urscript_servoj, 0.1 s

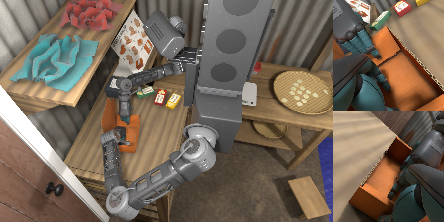R joints 33 36 -46 101 75 -78 -55, 452 -107 50, 2 -5 -100, -13 99 -5, 17, tips 15 29 124, 15 77 125, 6 44 74, -10 40 66. L joints 62 39 -90 101 82 -43 -28, 448 25 29, 0 0 -100, -11 99 0, 20, tips 15 -22 124, 15 -71 125, 7 -43 74, -10 -40 66. Torso joints 745. Base. Camera 65 652 1216, 12 -59 -80, -98 -19 -2
servoj([0.5697, 0.6357, -0.7987, 1.7633, 1.3118, -1.3601, -0.9608]) # right
rq_move(211) # right
set_thumb([0.015, 0.029, 0.124]) # right
set_index([0.015, 0.077, 0.125]) # right
set_middle([0.006, 0.044, 0.074]) # right
set_ring([-0.010, 0.040, 0.066]) # right
servoj([1.0826, 0.6747, -1.5624, 1.7577, 1.4274, -0.7577, -0.4801]) # left
rq_move(202) # left
set_thumb([0.015, -0.022, 0.124]) # left
set_index([0.015, -0.071, 0.125]) # left
set_middle([0.007, -0.043, 0.074]) # left
set_ring([-0.010, -0.040, 0.066]) # left
set_torso([0.745])
set_base([0.000, 0.000, 0.0000])

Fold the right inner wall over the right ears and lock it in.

servoj([0.5652, 0.6403, -0.7953, 1.7598, 1.3174, -1.3588, -0.9690]) # right
rq_move(253) # right
set_thumb([0.016, 0.035, 0.122]) # right
set_index([0.016, 0.069, 0.124]) # right
set_middle([0.006, 0.044, 0.072]) # right
set_ring([-0.010, 0.040, 0.064]) # right
rq_move(201) # left
set_ring([-0.010, -0.040, 0.067]) # left
